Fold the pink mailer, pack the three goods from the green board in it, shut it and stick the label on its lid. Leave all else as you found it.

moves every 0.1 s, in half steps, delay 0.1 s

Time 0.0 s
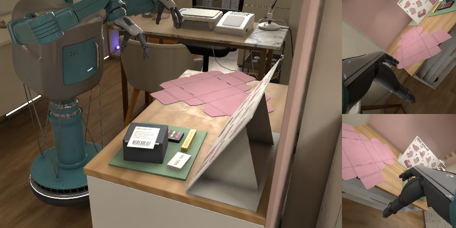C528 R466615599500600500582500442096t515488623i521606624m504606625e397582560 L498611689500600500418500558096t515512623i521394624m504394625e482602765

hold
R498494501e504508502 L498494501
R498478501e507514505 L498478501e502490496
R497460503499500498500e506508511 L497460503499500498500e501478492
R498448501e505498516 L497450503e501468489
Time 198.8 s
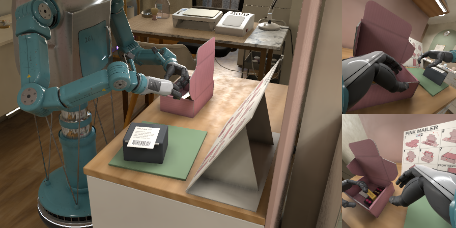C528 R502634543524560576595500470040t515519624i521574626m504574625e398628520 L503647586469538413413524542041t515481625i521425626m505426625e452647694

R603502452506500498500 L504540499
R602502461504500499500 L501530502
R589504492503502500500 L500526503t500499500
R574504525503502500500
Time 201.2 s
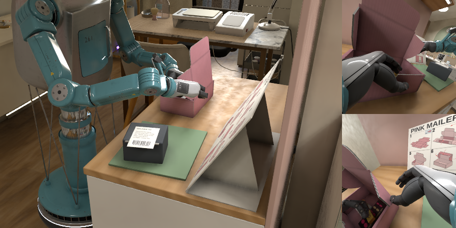C528 R519635553519557580597499477037t514522624i521574626m504574625e417627528 L504652586470541414412523542041t515481624i521425626m505426625e453646694

R505490545492472496500t501496500
R516482541489460493500t502495501
R516478539487456490500t502495501 Lt500497500
R498476530483470475500t503497501
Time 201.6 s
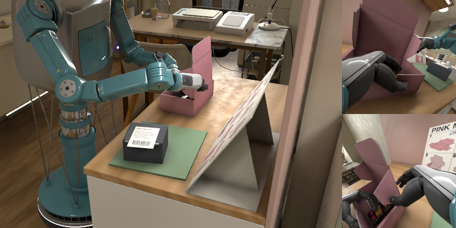C528 R520632562501563578600494504041t513518625i521574626m504574625e426622529 L504652586470541414412523542041t515481624i521425626m505426625e453646694

R475480523483488460500
R461488519485498453500 Lt500497500
R462496520485498453500t503501499
R464506519483496454500t503502499i500498499
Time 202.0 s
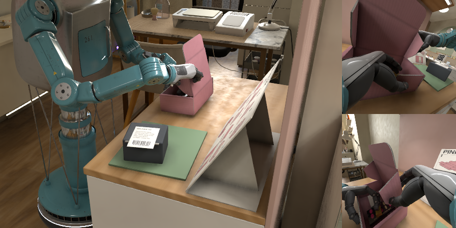C528 R514629565515570570594468512044t514516625i521576626m504574625e419627529 L503652586470540414412523541040t514480625i521425626m505426625e452647694

R462514520485496453500i501497499
R462522520485496453500t501504500i501495499
R465526518487494456500t500507500i500492500m500498500
R479520512493494472500 Lt502494499m499500500
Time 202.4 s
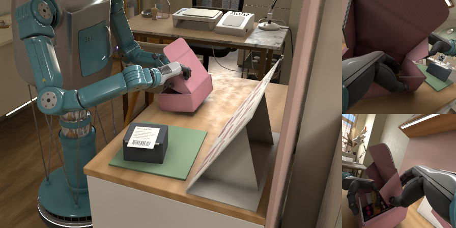C528 R506632569540568561575437521042t514519624i521577625m504574625e403637533 L503652586470540413411523541043t514483625i521425626m505426625e452647694

Ri500492499
Ri501494499 Lt501493499
Rt502503500 Lt501492499
Lm498499500
R501506502499500506500t501501500i500497500 Lt501491499
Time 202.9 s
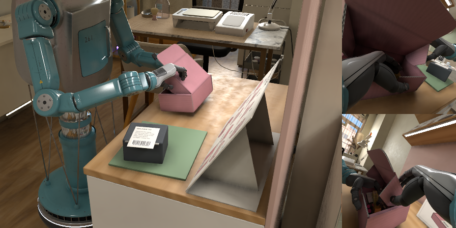C528 R505633570543567561571434522038t513521624i521575626m504573625e401638534 L503652586470540413412523541042t515483625i521425626m505426625e452647694

R500506503499500511500t500499500i499500500
R497506503500502516500i500501500m500501500 Lt501491499
R497506503501502517500t500498500i500501500m500502500 Lt501490499
R497506503501502517500t501497500i500502500m500502500
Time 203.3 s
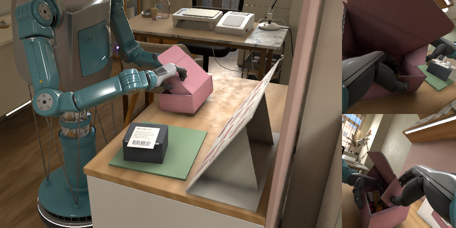C528 R504633570539570560576439522041t512520624i520578626m504575625e401637532 L504652586470541414412523542042t516483625i521425626m504426625e453646694

R497506503498502517500t501497500i500502500m500502500 Lm500499501
R495508504503506513500t502490500i501507500m500508500 Lt499490498
R491510505512516508500t503484500i501513499m500514499
R488512502518524503500t502483500i501519498m500520499
